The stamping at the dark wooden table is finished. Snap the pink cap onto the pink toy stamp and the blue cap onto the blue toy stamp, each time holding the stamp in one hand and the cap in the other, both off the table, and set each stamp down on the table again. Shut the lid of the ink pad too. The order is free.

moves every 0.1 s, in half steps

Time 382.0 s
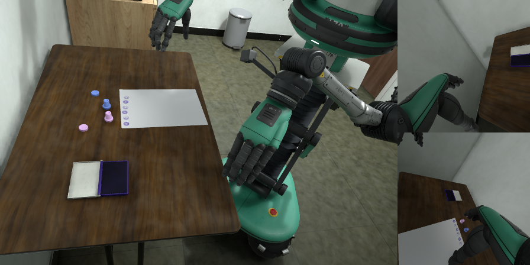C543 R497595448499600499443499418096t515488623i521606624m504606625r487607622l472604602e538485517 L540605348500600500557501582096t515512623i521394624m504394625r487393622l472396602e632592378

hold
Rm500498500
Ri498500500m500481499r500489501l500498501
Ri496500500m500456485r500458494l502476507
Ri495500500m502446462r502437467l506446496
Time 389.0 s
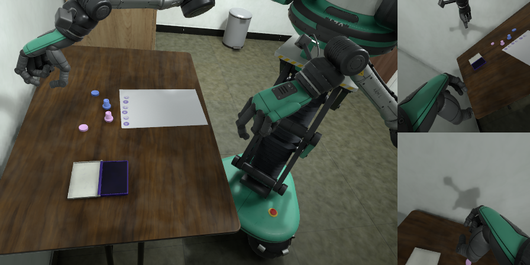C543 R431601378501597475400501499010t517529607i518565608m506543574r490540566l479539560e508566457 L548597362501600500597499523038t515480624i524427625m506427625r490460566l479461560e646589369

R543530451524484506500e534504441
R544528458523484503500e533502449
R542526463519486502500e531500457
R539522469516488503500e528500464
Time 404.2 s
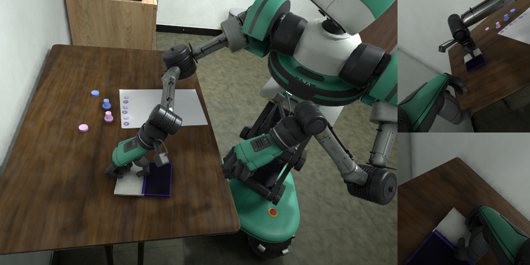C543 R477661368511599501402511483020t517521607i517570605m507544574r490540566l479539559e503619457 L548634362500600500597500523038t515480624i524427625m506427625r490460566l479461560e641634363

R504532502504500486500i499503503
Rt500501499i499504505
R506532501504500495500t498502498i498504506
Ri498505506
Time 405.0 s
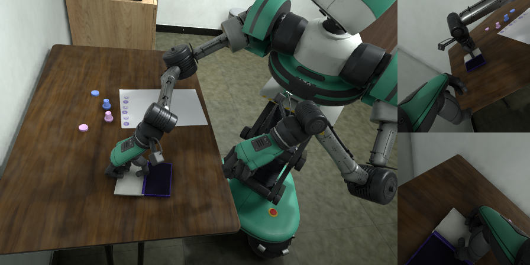C543 R477660368517599501403517484019t517522607i517569606m507544574r490540566l479539559e503618456 L549634362500600500597500523038t515480624i524427625m506427625r490460566l479461560e641634363

R505544502509498475500i498508507
Ri498509507
Ri498510507
Ri498511508
R508542501i498512508
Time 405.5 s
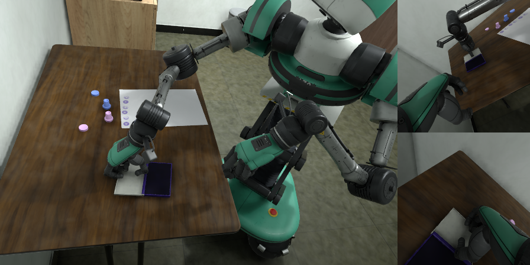C543 R477660368523597502404523484019t517522607i517568606m507544574r490540566l479539559e503618455 L549634362500600500597500523038t515480624i524427625m506427625r490460566l479461560e641634363

R508516501
R504486502506500492500t500503500i499503505e494486493
R491466500503506503500t501505500i501495500e492478494
R476452500501512518500t500505500i501496496
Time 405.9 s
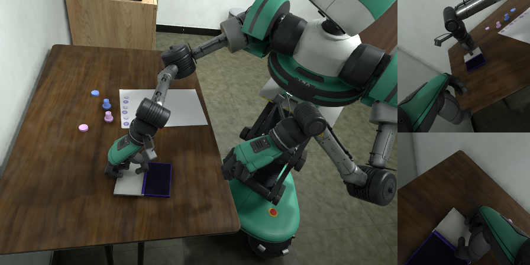C543 R478657368524597504404525485020t517524607i516573612m507544574r490540566l479539559e502616455 L548635361500600500597500523038t515480624i524427625m506427625r490460566l479461560e641634363

R471456501498514525500t500504500i500497497
R471472501497514527500t500502500i500496499
R476486500498512525500
R481492498498508519500t500501500
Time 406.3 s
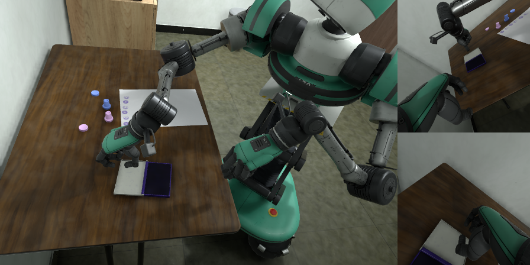C543 R471649368505600500400505495011t517528607i517565608m507544574r490540566l479539559e501614454 L548634362500600500597500523038t515480624i524427625m506427625r490460566l479461560e641634363

R490496498500504511500t500500499i501497498m500500499r500500499l500500499
Rt500499500i500500499m499500500r499500500l501500500
Rt500501500
Rt500501500m500500501r500500501l500500501
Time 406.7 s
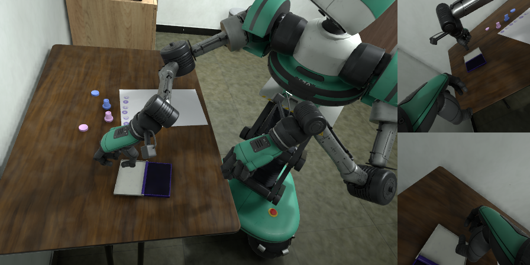C543 R469649368500600500400500497010t517529606i518564607m506544574r490540566l479539559e501613454 L548634362500600500597500523038t515480624i524427625m506427625r490460566l479461560e641634363

hold
hold
R502502501
R502504501
hold
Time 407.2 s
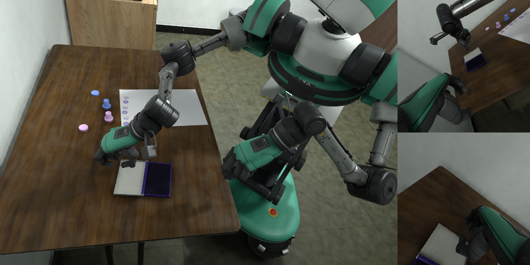C543 R469649368500600500400500497010t517530606i518565607m506544574r490540566l478539560e501614454 L548634362500600500597500523038t515480624i524427625m506427625r490460566l479461560e641634363

hold
hold
R498528504500502500500
R498554505
R498564504
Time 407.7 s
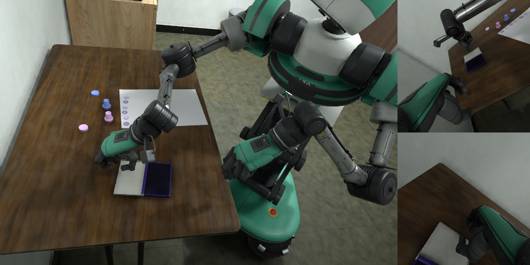C543 R469655369500600500400500498010t517530606i518565607m506544574r490540566l478539560e502616454 L548634362500600500597500523038t515480624i524427625m506427625r490460566l479461560e641634363

R499554502
R499538502
R500524500
hold
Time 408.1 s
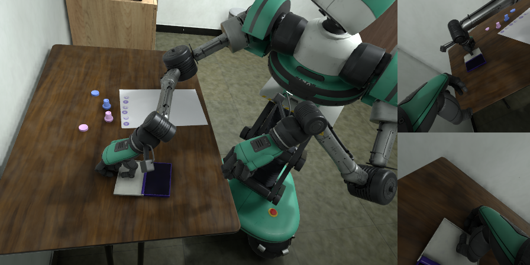C543 R469662368500600500400500498008t517531604i518565607m506544574r490540566l478539560e504618455 L548634362500600500597500523038t515480624i524427625m506427625r490460566l479461560e641634363

R499518502t501498502
hold
Rt502497504i500500501
Rt501500504i500498501
R498516504t501499502i500499500m500500499r500500499l500500499
R498516504t501502501i500497499m500500497r500500497l501500498
